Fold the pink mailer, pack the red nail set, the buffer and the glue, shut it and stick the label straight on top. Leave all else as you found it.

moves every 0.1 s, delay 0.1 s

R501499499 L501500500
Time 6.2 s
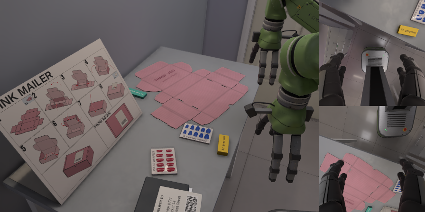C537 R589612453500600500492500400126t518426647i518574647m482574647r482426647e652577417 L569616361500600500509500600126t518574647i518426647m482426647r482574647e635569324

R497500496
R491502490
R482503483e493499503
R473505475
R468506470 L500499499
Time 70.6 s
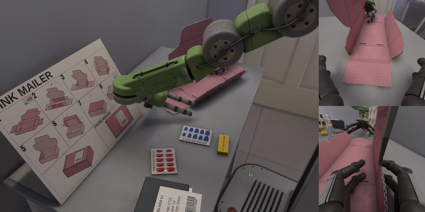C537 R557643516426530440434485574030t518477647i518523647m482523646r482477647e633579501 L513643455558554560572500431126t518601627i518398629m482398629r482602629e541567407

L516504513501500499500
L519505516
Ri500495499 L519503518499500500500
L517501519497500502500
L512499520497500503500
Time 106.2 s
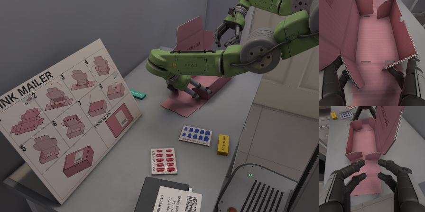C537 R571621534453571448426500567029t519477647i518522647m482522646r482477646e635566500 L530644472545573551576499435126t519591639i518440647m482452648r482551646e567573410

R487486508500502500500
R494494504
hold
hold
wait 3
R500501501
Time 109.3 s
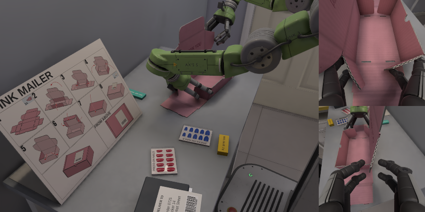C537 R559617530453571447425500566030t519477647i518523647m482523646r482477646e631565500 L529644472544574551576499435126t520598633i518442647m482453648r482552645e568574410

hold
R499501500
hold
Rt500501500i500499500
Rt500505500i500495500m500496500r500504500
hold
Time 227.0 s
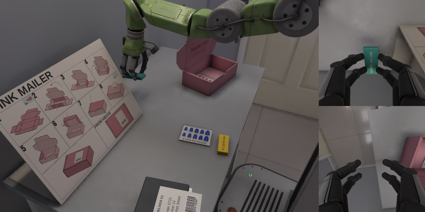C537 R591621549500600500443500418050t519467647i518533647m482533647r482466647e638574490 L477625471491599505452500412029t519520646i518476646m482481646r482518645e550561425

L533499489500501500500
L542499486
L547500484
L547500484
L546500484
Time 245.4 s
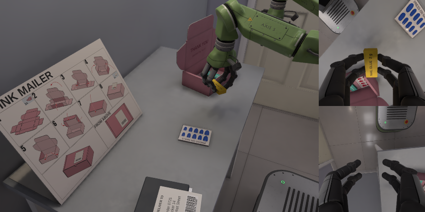C537 R625621536500600500448500414050t519467647i518533647m482533647r482466647e676574479 L552625454498600506409500459025t518518645i518476646m482479646r482520646e613567402

L499499546501485501500
L500499546501485501500
L500499546500484500500
L499499546500484500500
L499499544501485500500
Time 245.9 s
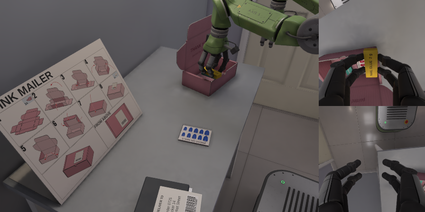C537 R625621536500600500448500414050t519467647i518533647m482533647r482466647e676574479 L551625479496600504425499434025t518518645i518476646m482479646r482520646e605561418

L500498536501488501500
L500498524501491501500
L500499511
L501499502501499500500
hold
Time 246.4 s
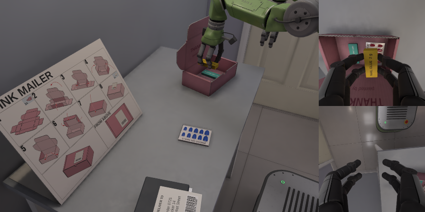C537 R626621536500600500448500414050t519467647i518533647m482533647r482466647e676574479 L551625491495600504435499424025t518518645i518476646m482479646r482520646e601557427

hold
hold
hold
L500500499
hold
L500499498
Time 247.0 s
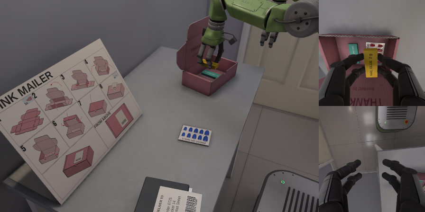C537 R625621536500600500448500414050t519467647i518533647m482533647r482466647e676574479 L551625491495600504435500424025t518518645i518476646m482479646r482520646e601557427

hold
hold
hold
L498504501
L495510502
L494517503
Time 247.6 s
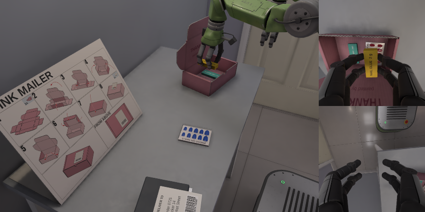C537 R626621536500600500448500414050t519467647i518533647m482533647r482466647e676574479 L550626492495600504435500424025t518518645i518476646m482479646r482520646e600557428

L494522504
L495522503
L498519501
L500516499
L501514499t500488495i499513497
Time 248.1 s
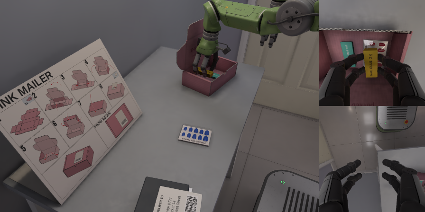C537 R625621536500600500448500414050t519467647i518533647m482533647r482466647e676574479 L548638493495600504435500424025t518518645i518476646m482479646r482520646e597558431

L501511499
L501508499
L501504499
hold
hold
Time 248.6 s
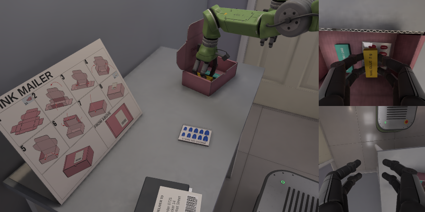C537 R625621536500600500448500414050t519467647i518533647m482533647r482466647e676574479 L548642493495600504435500424025t518517645i518476646m482479646r482520645e597559432

hold
hold
hold
L501498499
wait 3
Lt500494498i500507499m500512497r500490497
Lt500499500i500501500m500501500r500499500
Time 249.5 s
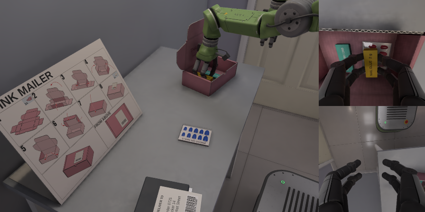C537 R625621536500600500448500414050t519467647i518533647m482533647r482466647e676574479 L548642493495600504435500424025t518517645i518476646m482479646r482520645e597559432

Lt500501500i500499500m500499500r500501500
Lt500502500i500499500m500499500r500502500
Lt500502500i500498500m500499500r500502500
Lt500502500i500498500m500498500r500502500
Lt500508500i500494499m500494499r500506500
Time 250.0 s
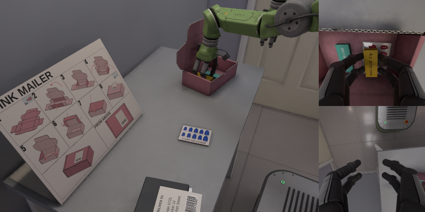C537 R625621536500600500448500414050t519467647i518533647m482533647r482466647e676574479 L548642493495600504435500424032t519521646i518473647m482476647r482523646e597559432

Li500496499r500506500
Lt500506501i500498500
Li500501500
Lt500502500
Lt500501500i500501500r500501500
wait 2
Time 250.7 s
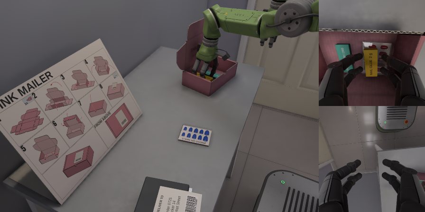C537 R625621536500600500448500414050t519467647i518533647m482533647r482466647e676574479 L548642493495600504435500424043t519529647i518471646m482470646r482529646e597559432

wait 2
L500498499
L500496498
L501489498
L502480498
L503472498
L505469495
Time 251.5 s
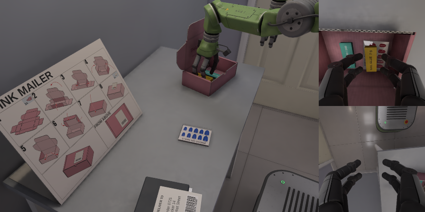C537 R625621536500600500448500414050t519467647i518533647m482533647r482466647e676574479 L548634493494600505435500424043t519529647i518471646m482470646r482529646e599558430

L506472495
L505479495
L503487497
L501494498
hold
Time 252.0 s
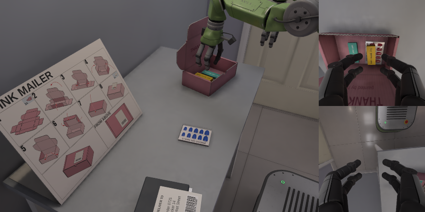C537 R626621536500600500448500414050t519467647i518533647m482533647r482466647e676574479 L550625491495600504435500424043t519529647i518471646m482470646r482529646e601557427

hold
hold
L507495493
L515490486
L524485478
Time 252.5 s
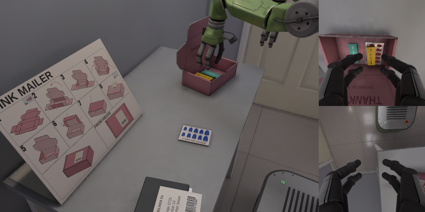C537 R625621536500600500448500414050t519467647i518533647m482533647r482466647e676574479 L553623489494600504435500424043t519529647i518471646m482470646r482529646e603558424

L530480473
L532478471
L532478470
L532478470
L530479472
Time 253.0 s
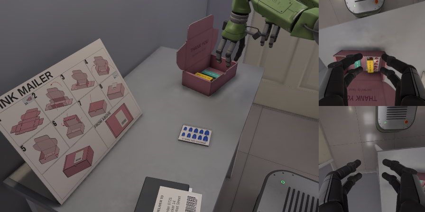C537 R626621536500600500448500414050t519467647i518533647m482533647r482466647e676574479 L569611474494600505435500424043t519529647i518471646m482470646r482529646e617559408

L525483477
L518489483
L509494491
L503498497
hold
